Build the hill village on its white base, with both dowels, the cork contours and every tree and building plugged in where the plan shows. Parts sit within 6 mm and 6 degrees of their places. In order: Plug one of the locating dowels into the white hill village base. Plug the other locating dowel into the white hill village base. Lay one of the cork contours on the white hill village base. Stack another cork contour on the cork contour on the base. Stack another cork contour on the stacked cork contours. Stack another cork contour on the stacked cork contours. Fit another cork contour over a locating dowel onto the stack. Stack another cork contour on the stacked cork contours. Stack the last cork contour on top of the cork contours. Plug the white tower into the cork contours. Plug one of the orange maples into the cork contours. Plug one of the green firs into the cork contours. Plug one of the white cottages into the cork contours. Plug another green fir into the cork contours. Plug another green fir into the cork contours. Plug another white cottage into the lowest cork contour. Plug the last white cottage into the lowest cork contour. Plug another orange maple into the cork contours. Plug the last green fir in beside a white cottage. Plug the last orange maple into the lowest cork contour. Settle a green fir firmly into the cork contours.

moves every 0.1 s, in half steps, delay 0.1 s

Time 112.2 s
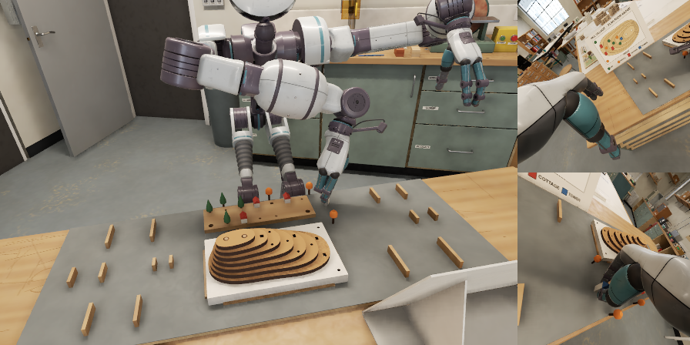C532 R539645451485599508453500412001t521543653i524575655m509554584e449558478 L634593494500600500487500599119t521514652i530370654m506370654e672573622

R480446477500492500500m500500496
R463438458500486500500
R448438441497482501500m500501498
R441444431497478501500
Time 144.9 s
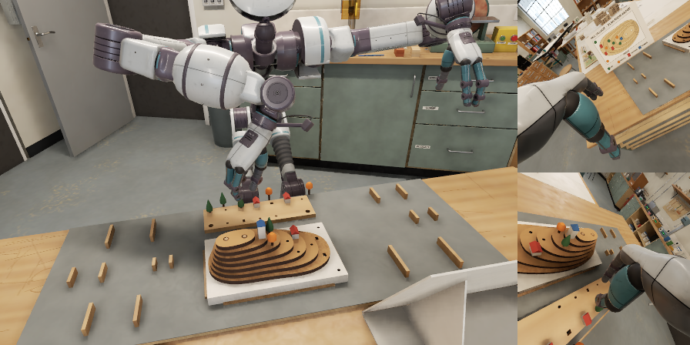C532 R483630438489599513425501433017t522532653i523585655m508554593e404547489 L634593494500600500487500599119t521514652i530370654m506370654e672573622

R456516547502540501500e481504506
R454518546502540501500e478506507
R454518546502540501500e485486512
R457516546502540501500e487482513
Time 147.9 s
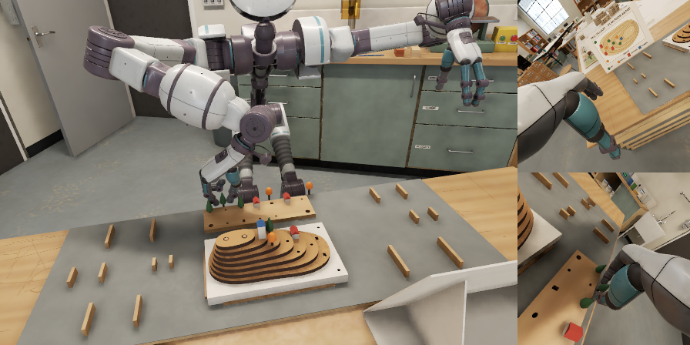C532 R466648454498599517401500484007t521538653i523577655m508554593e397551491 L634593494500600500487500599119t521514652i530370654m506370654e672573622

Rt500500499i500498500
Rt500503499i501496499m500500499
Rt501507498i501493497m500500496
Rt501510498i501491497
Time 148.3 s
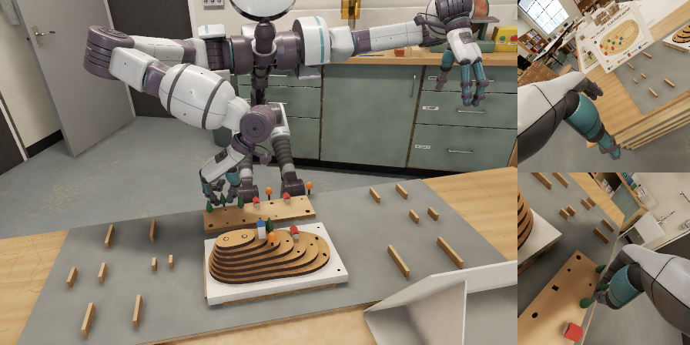C532 R466648454498599517401500484005t521539653i524574655m508554593e397551491 L634593494500600500487500599119t521514652i530370654m506370654e672573622

Ri501492497m500500496
Rt501510498m500500496
Rm500500496
Ri501491498m500500496
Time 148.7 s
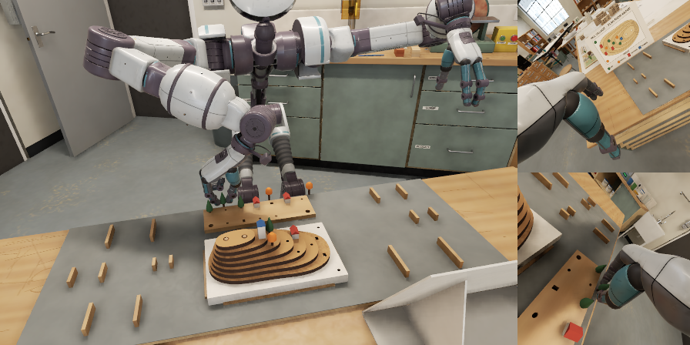C532 R466648454498599517401500484003t521540653i524574655m508554588e397551491 L634593494500600500487500599119t521514652i530370654m506370654e672573622

Rm500500496
hold
R500490500t501508498m500500496e503488502
R501470498
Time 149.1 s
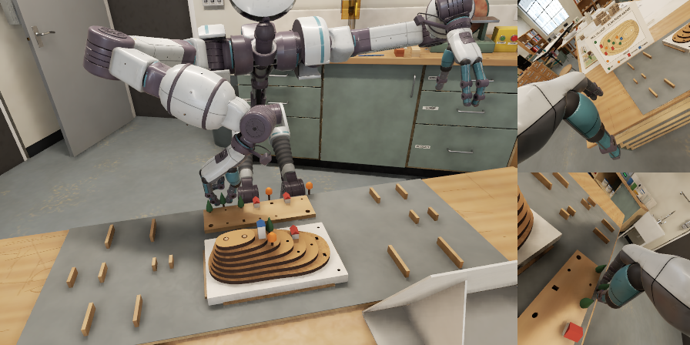C532 R466648454498599517401500484003t521541653i524574655m508555583e397551491 L634593494500600500487500599119t521514652i530370654m506370654e672573622

R510450490500492500500
R522440474500478500500m500501498
R533442462500468500500
R538450455499462502500
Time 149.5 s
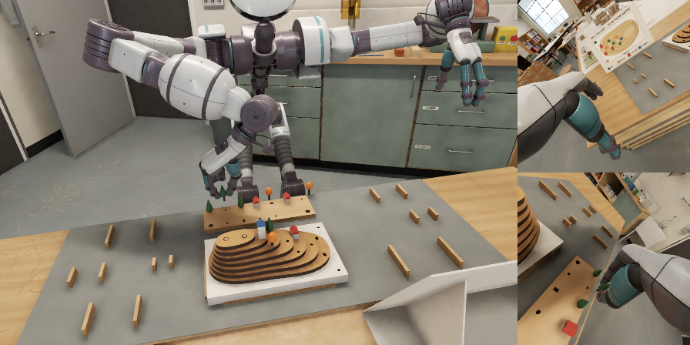C532 R468639452497599517403501477004t521541653i524574655m509555580e398546492 L634593494500600500487500599119t521514652i530370654m506370654e672573622

R539462454499460502500e527470499
R540470452499460502500
R540472452498460499500
R538476451498460499500
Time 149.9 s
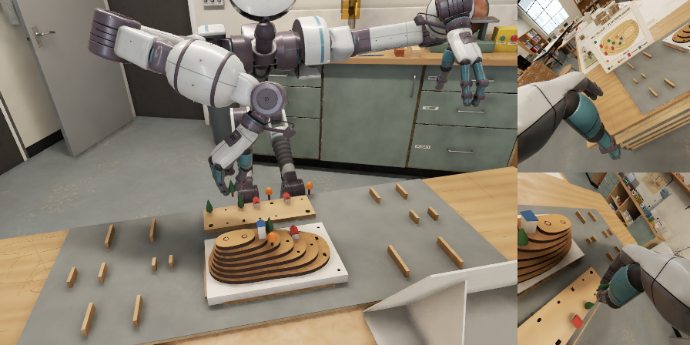C532 R475630442491598515413499451004t521541653i524574655m509556579e404540491 L634593494500600500487500599119t521514652i530370654m506370654e672573622

R537478453498460499500
R539480454498460499500
R540482452497460498500
R540484452497460498500
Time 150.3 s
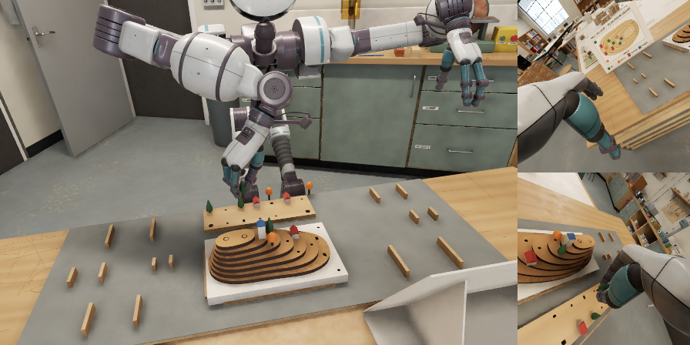C532 R483625432487598512431500428004t521541653i524574655m509556579e408539491 L634593494500600500487500599119t521514652i530370654m506370654e672573622

R537486453498460499500e510492500
R537488453498458499500
R538490451497458498500
R537494453497460498500
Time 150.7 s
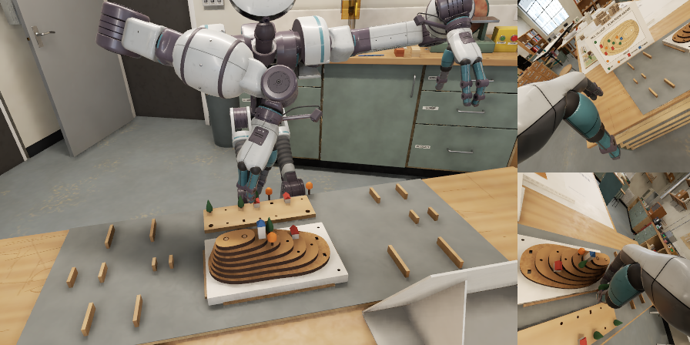C532 R491622421484598508454499411004t521541653i524574655m509556579e410538490 L634593494500600500487500599119t521514652i530370654m506370654e672573622

R537496453498460499500
R539498454498460499500
R540502452498460499500
R540506452497460498500
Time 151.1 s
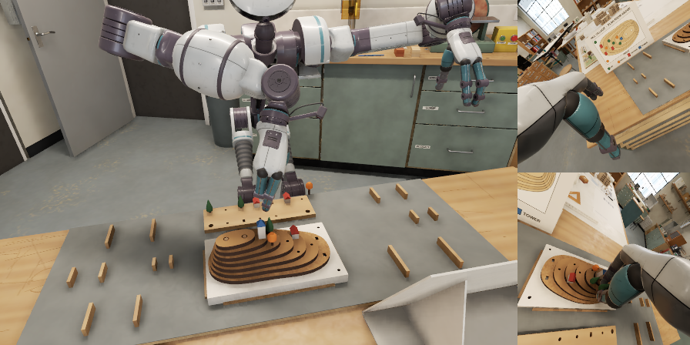C532 R499620411482598502482499402004t521541653i524574655m509556579e412540489 L634593494500600500487500599119t521514652i530370654m506370654e672573622

R536518454497460498500
R531532458499464497500e507524490
R523540467499474497500e508528488
R511540483498486499500e500524493
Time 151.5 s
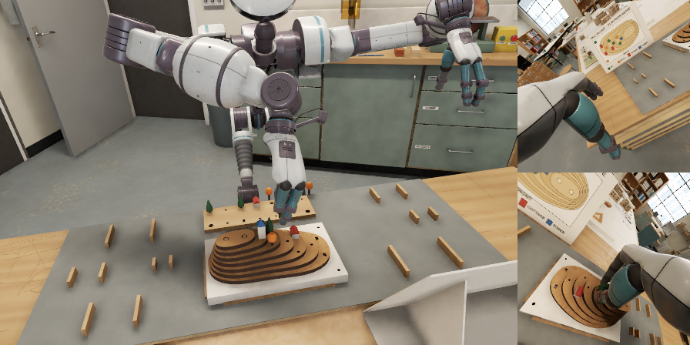C532 R506624401482598497510499400004t521541653i524574655m509556579e414544486 L634593494500600500487500599119t521514652i530370654m506370654e672573622

R503530495
hold
R500504500499500497500
R500502500
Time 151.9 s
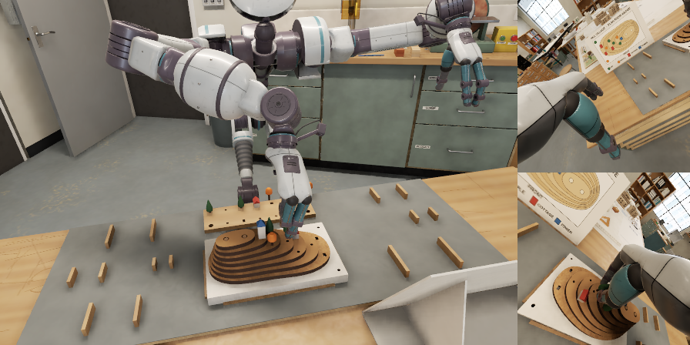C532 R508629399482598495516498401004t521541653i524574655m509556579e415548485 L634593494500600500487500599119t521514652i530370654m506370654e672573622

hold
hold
R500506500498500499500
R500510500497500501500
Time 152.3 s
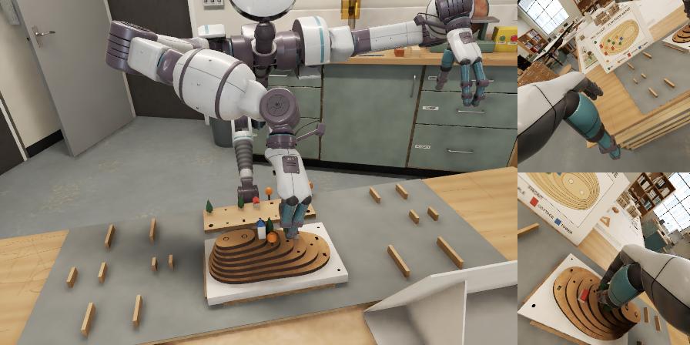C532 R508630399483598495516498401004t521541653i524574655m509556579e415548485 L634593494500600500487500599119t521514652i530370654m506370654e672573622

R500514500
R500512500
R500512500
R500510500
